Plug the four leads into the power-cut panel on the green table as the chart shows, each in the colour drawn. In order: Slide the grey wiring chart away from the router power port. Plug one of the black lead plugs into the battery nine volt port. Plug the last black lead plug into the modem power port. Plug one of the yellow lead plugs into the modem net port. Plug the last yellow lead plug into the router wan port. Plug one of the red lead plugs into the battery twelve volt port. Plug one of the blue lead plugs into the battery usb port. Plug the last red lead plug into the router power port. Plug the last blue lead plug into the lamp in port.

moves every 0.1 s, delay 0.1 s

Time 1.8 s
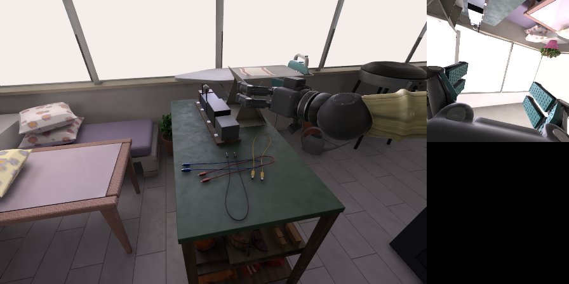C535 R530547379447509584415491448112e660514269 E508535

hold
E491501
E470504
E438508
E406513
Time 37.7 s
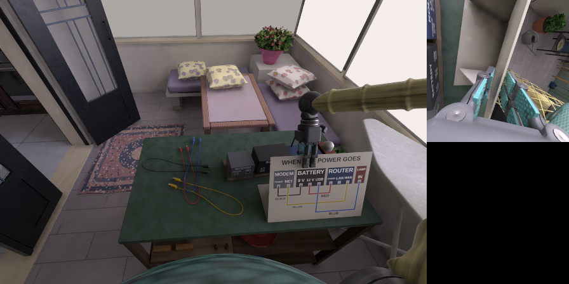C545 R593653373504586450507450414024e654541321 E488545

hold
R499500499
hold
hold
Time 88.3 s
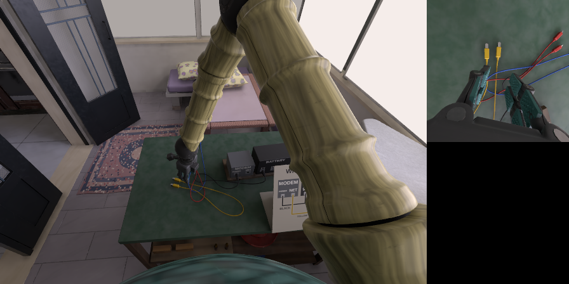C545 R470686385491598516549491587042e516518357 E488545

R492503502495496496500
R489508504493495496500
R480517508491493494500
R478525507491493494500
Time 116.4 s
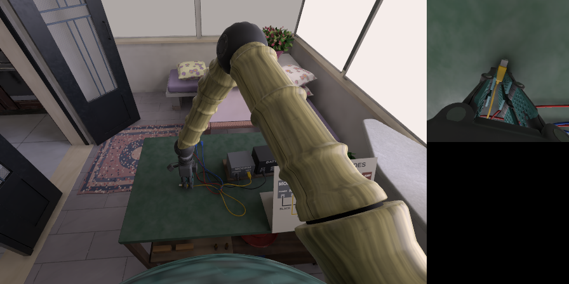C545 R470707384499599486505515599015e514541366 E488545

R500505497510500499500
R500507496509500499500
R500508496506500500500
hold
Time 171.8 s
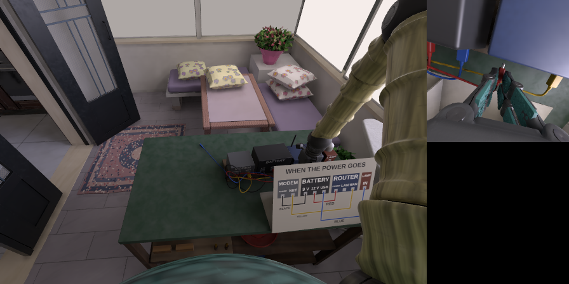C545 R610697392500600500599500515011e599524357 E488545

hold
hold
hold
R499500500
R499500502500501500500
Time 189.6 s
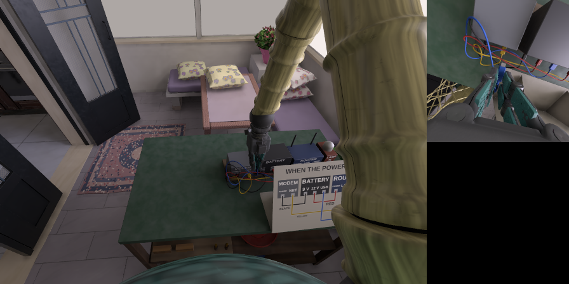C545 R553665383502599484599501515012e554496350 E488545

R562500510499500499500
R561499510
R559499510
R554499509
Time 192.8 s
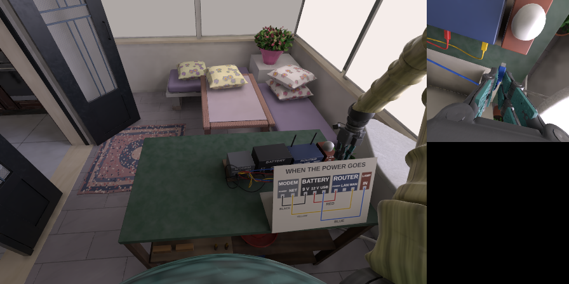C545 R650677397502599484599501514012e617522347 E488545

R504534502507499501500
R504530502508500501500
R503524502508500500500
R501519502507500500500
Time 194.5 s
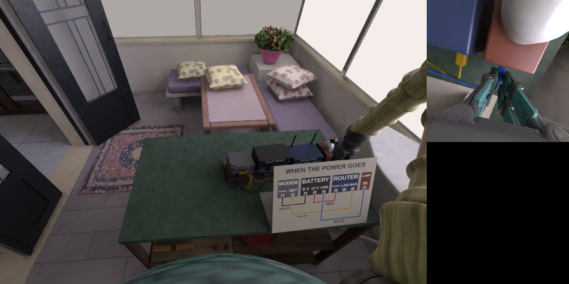C545 R653697401500600500599500514012e627535346 E488545

R499499504
R499499504
R499499504
R499499504
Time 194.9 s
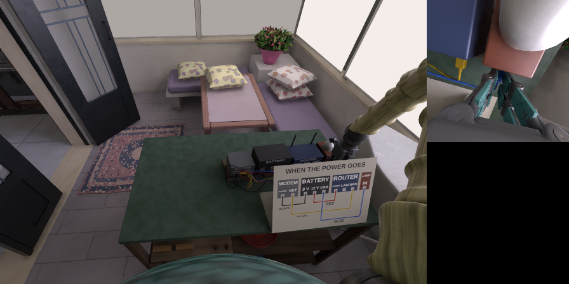C545 R653697402500600500599500514012e626535347 E488545

R499499506
R498500508
R498500508
R499500507
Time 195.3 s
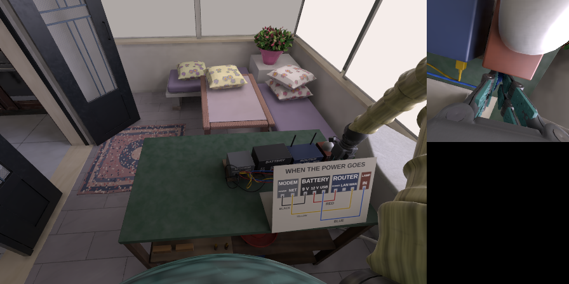C545 R653697403500600499599500514012e625536348 E488545

R500500503
R500500500
R500500499
hold
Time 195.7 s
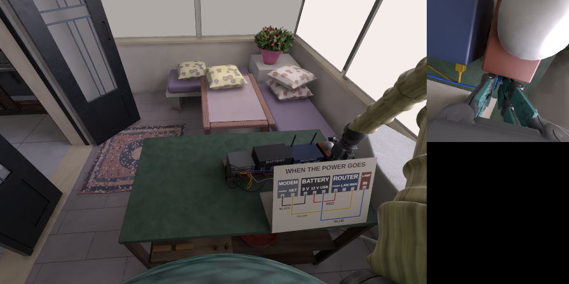C545 R653697403500600500599500514012e626536347 E488545

hold
R499499499500500500514
hold
R500498499
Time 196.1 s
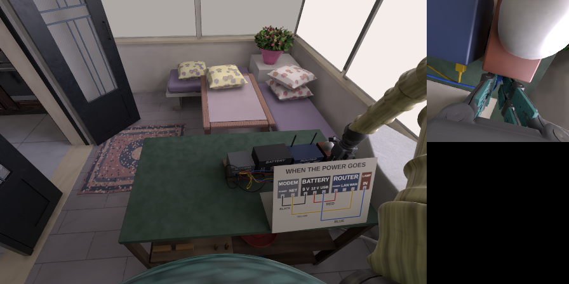C545 R653697403500600500599500514022e626535347 E488545

hold
hold
R499498499
R499494499499500500500
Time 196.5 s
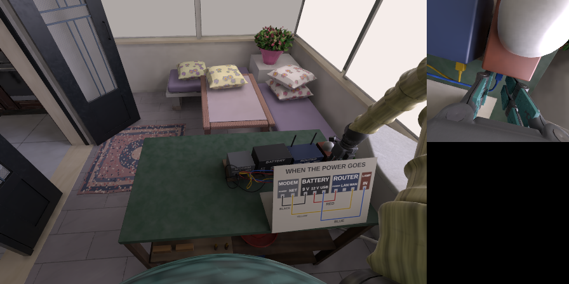C545 R653696403500600500599500514026e626535347 E488545

R500486498496500499500
R499477497494500499500
R498468497494500499500
R496459495493500499500
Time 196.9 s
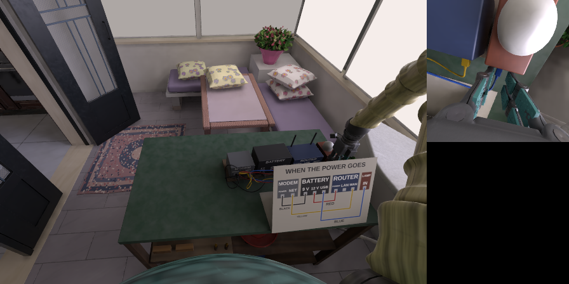C545 R653688402501600494599500514026e621529346 E488545

R490449495493500499500
R481447494495500499509
R467452492
R456461489501500500518
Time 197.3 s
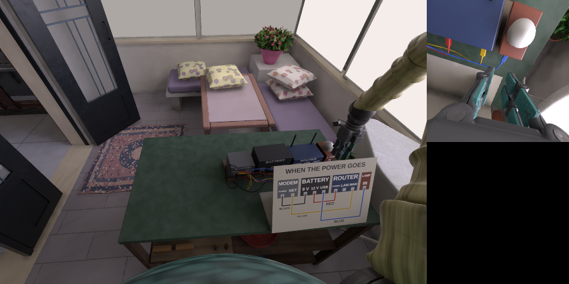C545 R645666400502599488599500514035e612511343 E488545

R450467488504500501500
R446472488505500501510
R443478488506499501500
R442484489506500501509
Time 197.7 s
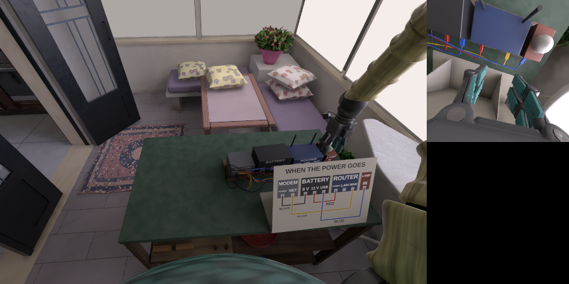C545 R622654395501600496599499515054e600494337 E488545

R447488490506500502500
R456492491506500502505
R465494493505500502500
R473496495503500501500
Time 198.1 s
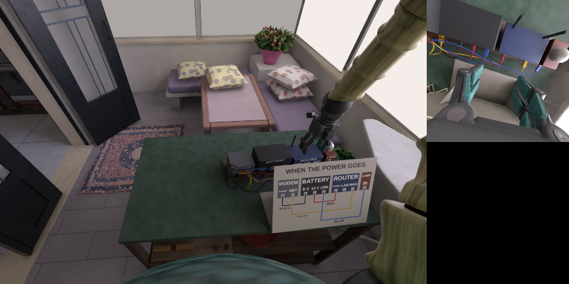C545 R602650391500600505599500514068e590486333 E488545

R482497497502500501500
R489498498
hold
R499500500500500500503
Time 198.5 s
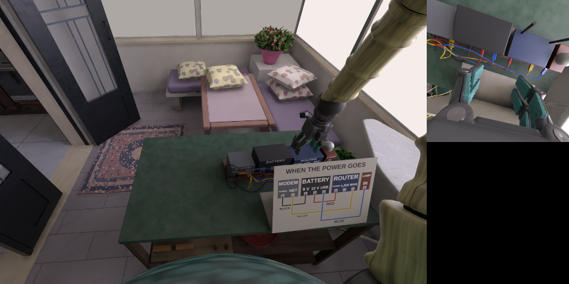C545 R597649390499600507599500514068e587484333 E488545

hold
hold
hold
hold
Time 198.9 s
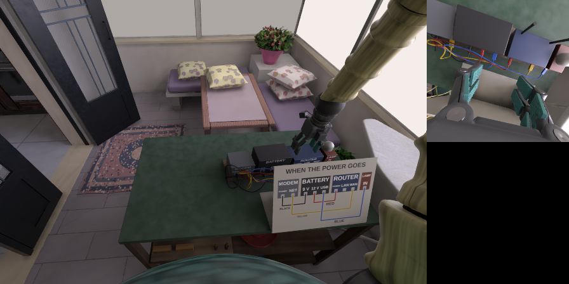C545 R597649390499600507599500514071e587484333 E488545

hold
hold
hold
hold
R502501500499506500496
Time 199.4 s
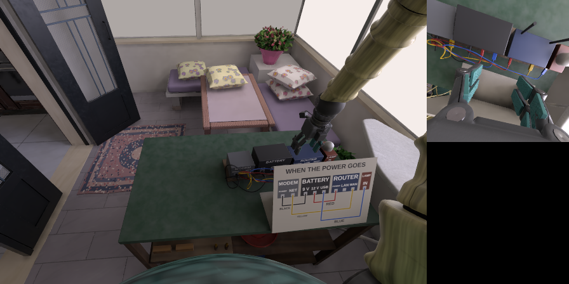C545 R597649390499600507599500514071e587484333 E488545

R505503501499513500489
R507505502498520500500
R508507502498525499490
R511509502498532498500
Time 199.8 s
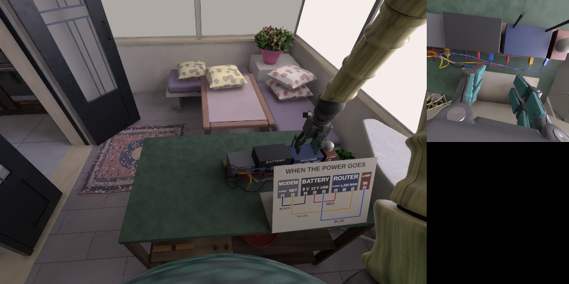C545 R600651391501600504599499486050e582486337 E488545

R513510502498537498490
R514511503498540497500
R515512503498541496489
R516514503499541495500
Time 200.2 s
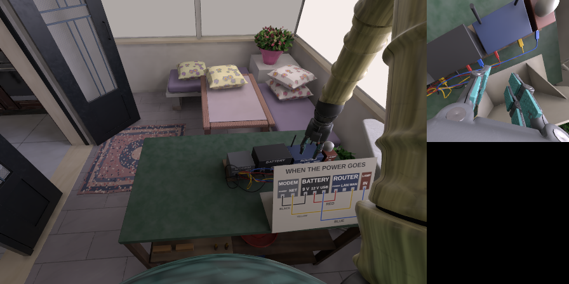C545 R605656392505600499578495438037e573491344 E488545

R518518503500540495490
R522529502501533494500
R526540501502526493496
R521544499502517495500
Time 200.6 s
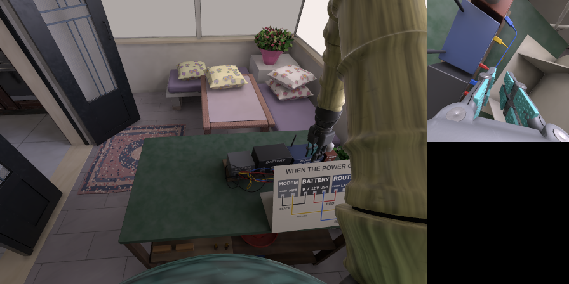C545 R616669393513599494528490405016e560508358 E488545

R513541497501508497500
R506534496
R502526496
R500517497501500500500
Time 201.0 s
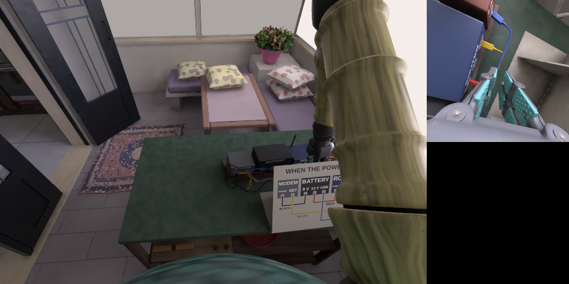C545 R620685392515599493521490403016e564521365 E488545

R500510498
R501505499
hold
hold
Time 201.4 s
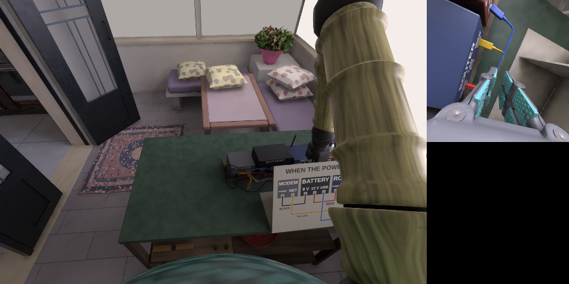C545 R621688392515599494521491403016e566523365 E488545

hold
hold
R499503500
R499507501
R500511501
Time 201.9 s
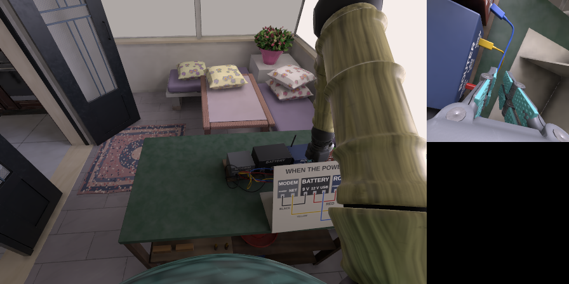C545 R620689392515599494521491403016e566523365 E488545

R500512501
R500512501
R500510500500500499500
R499507500
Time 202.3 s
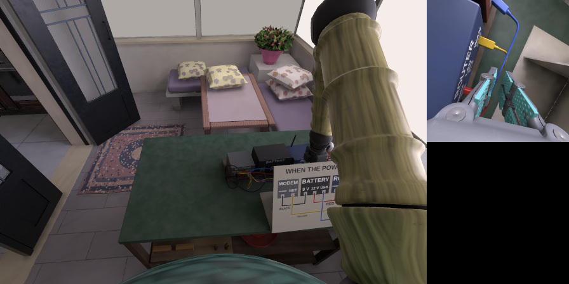C545 R621694392515599493521490403016e566529368 E488545

R499505500500500500500
hold
hold
R500499499500500500484
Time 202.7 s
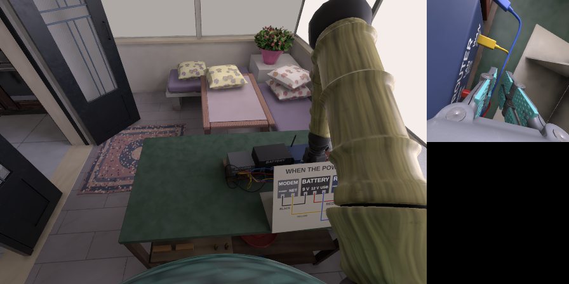C545 R620696392515599493521490403016e567530368 E488545

hold
hold
hold
hold
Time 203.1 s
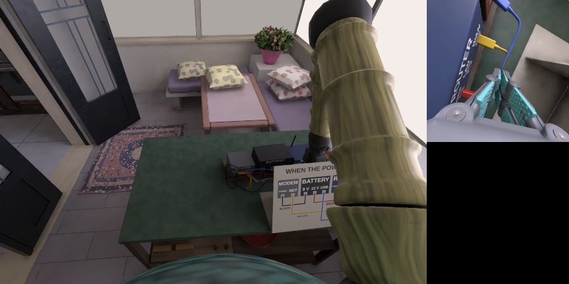C545 R621696392515599493521490403003e567530368 E488545

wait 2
R500499500
R502497501
R504496501
R504496500
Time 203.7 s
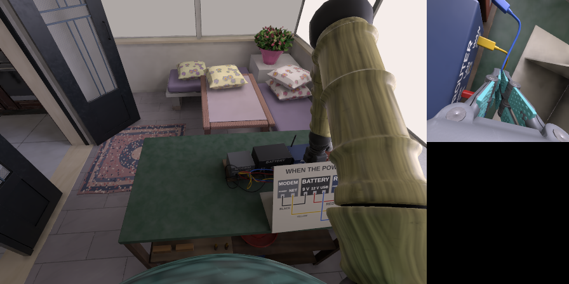C545 R622695392515599493521490403003e567530368 E488545

R504496500
R504496501
R505497501
R505497500
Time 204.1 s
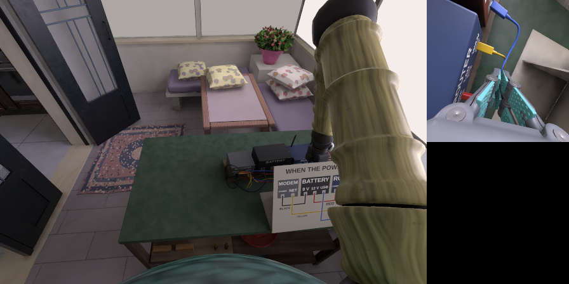C545 R624694393515599493521490403003e569529367 E488545

R505497500
R505497500
R505497500
R505498501
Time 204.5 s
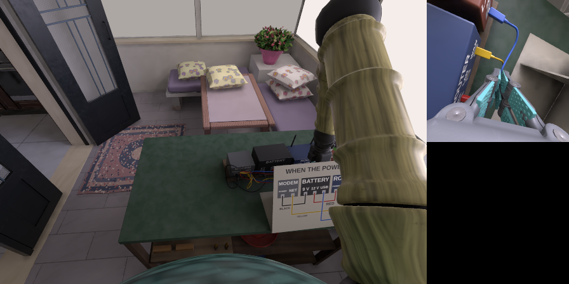C545 R626692393515599493521490403003e570528367 E488545

R505498501
R506498500
R506498500
R506498501
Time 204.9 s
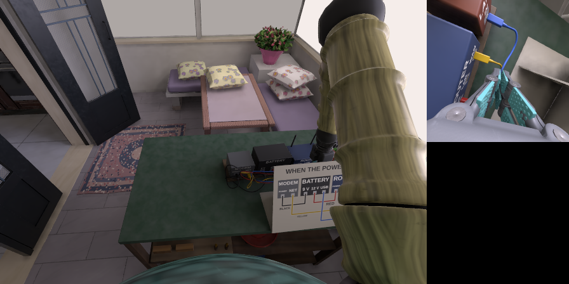C545 R628692393515599493521490403003e572528367 E488545

R506498501
R505498500
R505499500
R506499500
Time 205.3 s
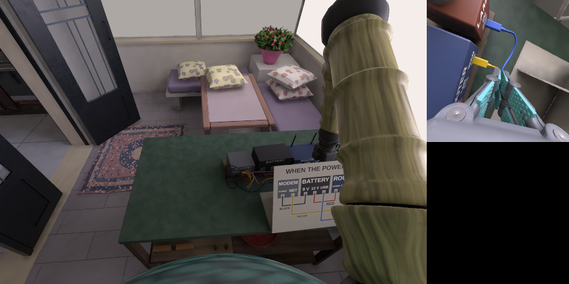C545 R631691393515599493521490403003e573528366 E488545

R506499500
R505500501
R504500500
hold
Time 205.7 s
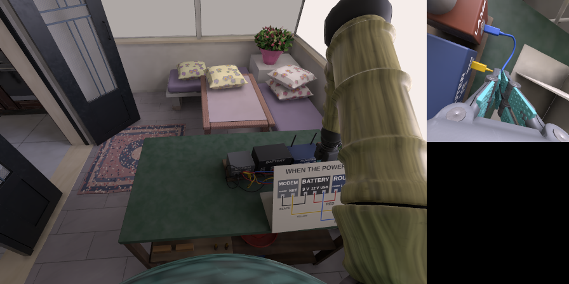C545 R633691394515599493521490403003e575529366 E488545

R500499500
hold
hold
R497501499
